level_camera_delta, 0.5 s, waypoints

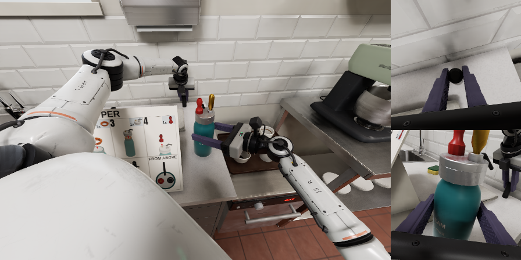R 24 346 389, -81 21 54, 56 1 83, 78. L -69 400 744, 0 86 52, 100 0 0, 26. Base. Head 43 41. Camera 1366, 0 66 75, 100 0 0

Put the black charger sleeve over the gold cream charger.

R500500500500500500489 L529384363500524501491 B500500500
